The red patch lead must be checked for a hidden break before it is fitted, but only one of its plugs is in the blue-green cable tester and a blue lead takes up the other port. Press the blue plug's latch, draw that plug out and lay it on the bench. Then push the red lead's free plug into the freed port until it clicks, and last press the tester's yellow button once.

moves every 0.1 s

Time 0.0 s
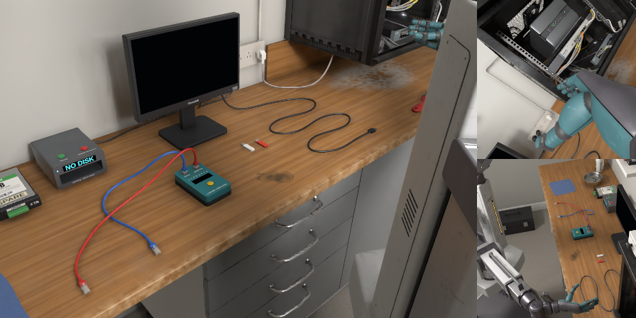C532 R626585548404494526526500597093t515490622i521603619m504605623r487605619l472601598e658597486

R500500501
Rm500499500
Ri498500500m500485501r500493502l500498501
Ri496500500m500461494r500464501l501481507
Ri495500500m501442477r501442485l504457503
Rm502449466r503439464l509440482
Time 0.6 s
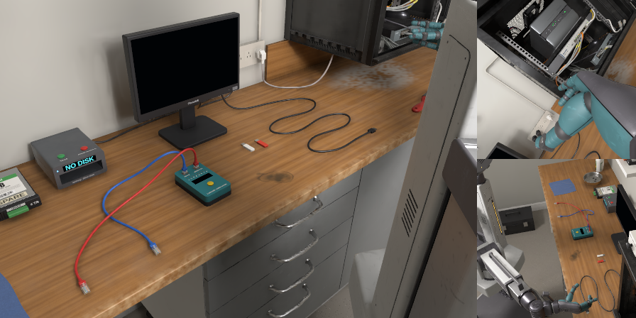C532 R626585548404494526526500597075t515490622i517603619m505556611r487559615l474571605e658597486

Rm502470470r504461462l509451468
Ri499500500r503483472l507474470
Rm501497493l503492483
hold
R491503501499499498500t500504500i500497501r500500497
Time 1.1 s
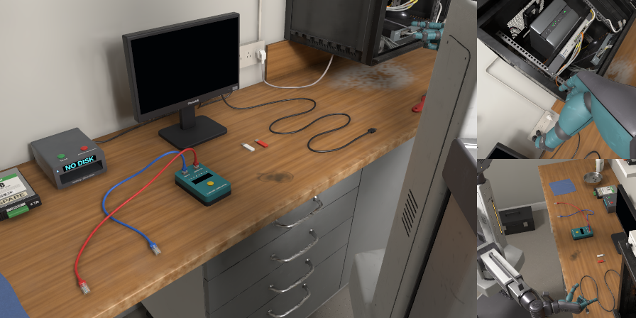C532 R626585548404494526526500597065t515490622i516603619m506537587r491531580l481532572e658597486

R477508503498496495500t500508500i500494502l501500499
R461513505498494492500t500510500i500491503
R452515506497492491500t500510499i499490502
R447517506497492490500t500510496i499490497
R447517505497492489500t500511489i500490492
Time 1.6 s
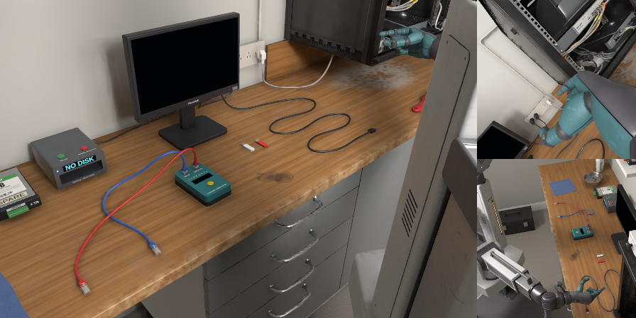C532 R604592550402510514515501599042t515506620i515589620m506537587r491532579l482532571e645597491

R446517502497491488500t500510487i500490487
R447517500497491488500t501509489i501490487
R447517498498491488500t501509492i501490491
R448517497498492488500t501510495i502490496
R448517494499492488500t501510497i501491499
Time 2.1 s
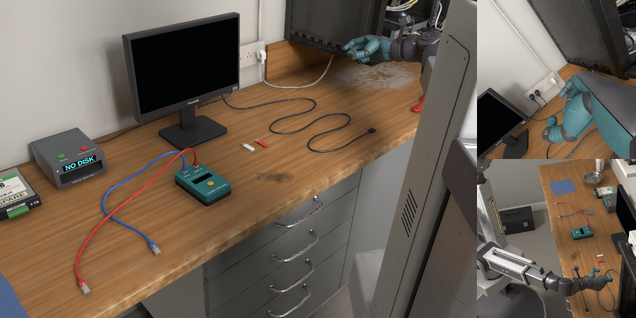C532 R576602549405531499500504600019t517521605i517573606m507537587r491532579l482532571e625595497

R447517492499491487500t501510498
R447517490499491487500t501503499i501495499
R448517489500491487500t500501500i500496500
R449517486501491487500t500500501i500497499
R449517484501490487500t500502500i500498500
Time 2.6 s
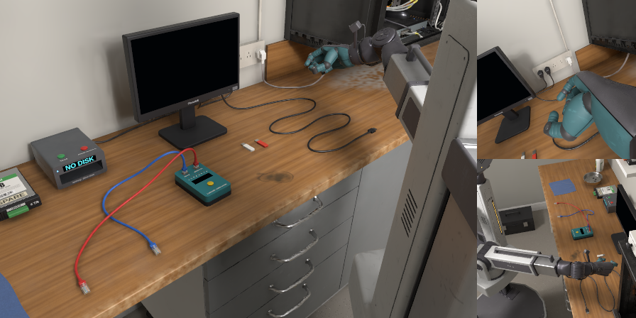C532 R548612542416552484485505599009t517527605i518566605m507537587r491532579l482532571e602594499

R450516483501490487500t500500499
R450515481502490486500t500502498i501496498m500499499r500499498l501500499
R450515478503491486500t500501500i500499500m499500500r500500499l501500500
R451515477503491486500t500501500i500499499
R452514475503490487500t500501501i499502501m500500501l500500501
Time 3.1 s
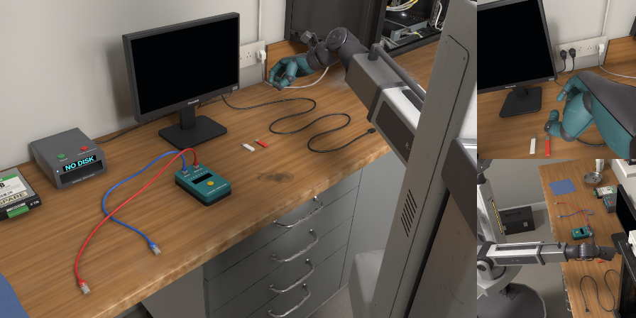C532 R522621531435571474469507595006t517529604i518564604m506536586r491531578l482532570e577592496

R452513473504490487500
R453512471505490486500
R453512469506490486500
R455511468507489486500
R456510465507489486500
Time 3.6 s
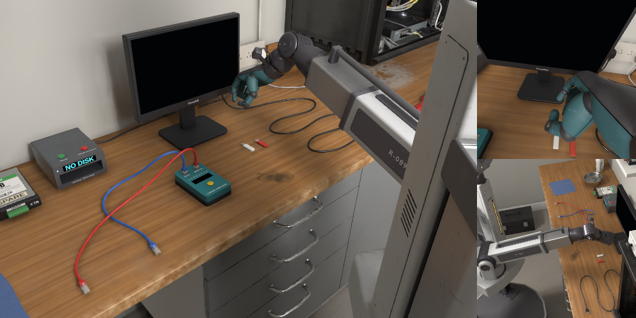C532 R500628517458586472456507589006t517530604i518565605m506536587r491532578l482532571e550591487

R456508463508489487500
R457506462509490487500
R458505460510490487500
R460504459510489488500
R461502457510489488500
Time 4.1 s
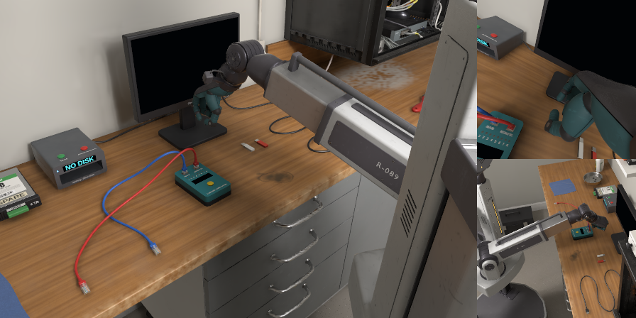C532 R477632494487598483440506580006t517530604i518565605m506536587r491532578l482532571e524589469

R462500456511490488500
R467499460511491490500
R475499468509492493500
R485499480505495496500
R494499492
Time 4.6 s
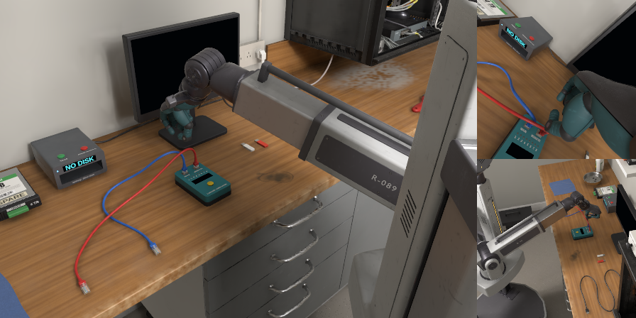C532 R463632478502600498431503572006t517530604i518565605m506536587r491532578l482532571e506587450

hold
R501499501500500500500
hold
hold
R502502500497499498500
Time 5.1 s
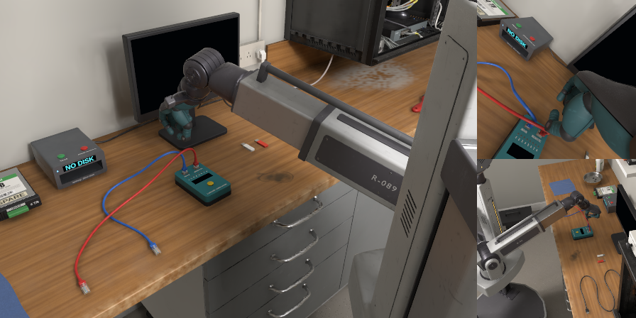C532 R463632478503600498431504572006t517530604i518565605m506536587r491532578l482532571e505587449

R504505500493499494500
R505508499490499490500
R505510498488499488500
R506511498487499487500
R506510498486499487500
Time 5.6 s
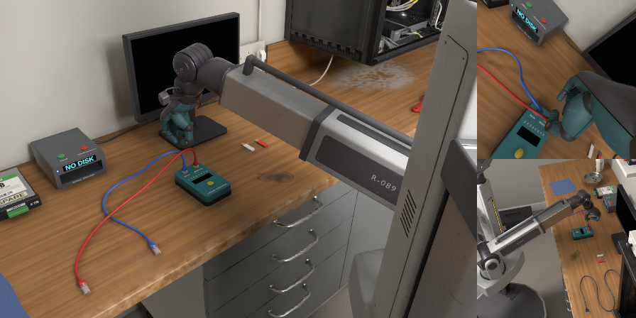C532 R466637476522595479433530567006t517530604i518565605m506536587r491532578l482532571e499587457

R506512498488499488500
R506514497490499490500
R506517496493500493500
R505521496
R504522496500501500500
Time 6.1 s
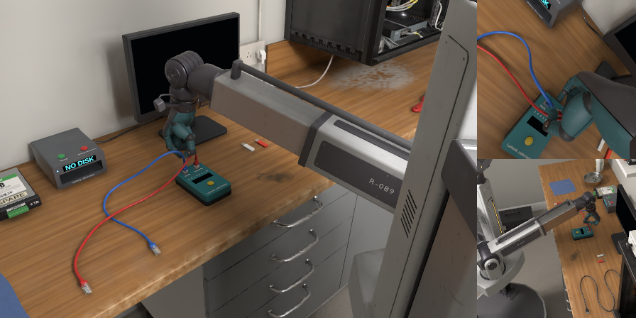C532 R469645473534588467437547562007t520529604i518565605m506536587r491532578l482532571e493592462

R503520497501502501500t497501500
R502518498501504501500
R500518499501505501500t496501500
R500514499
Rt497502500
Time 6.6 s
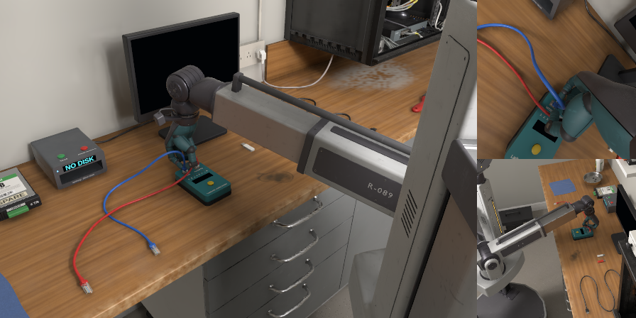C532 R469651471531589466441546566007t516529603i518565605m506536587r491532578l482532571e494598460

R501506501501501501500
Rt500502501
hold
Rt501500501i500499500
R502505501501500502500i500496499
R502507501503500503500t501499501i501495499
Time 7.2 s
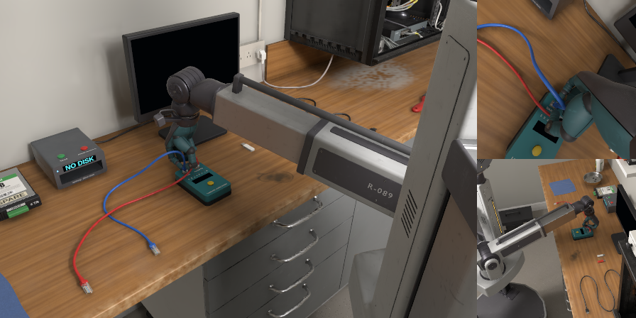C532 R469652472530589466441546567006t516529603i518564605m506536587r491532578l482532571e494599460

R502508502503500503500i501495499
R502509502i501495499
R502509502i501495499
R502508502t500501501i500499500
R502507501t500505499i500497498m500499498r500499498l501500498
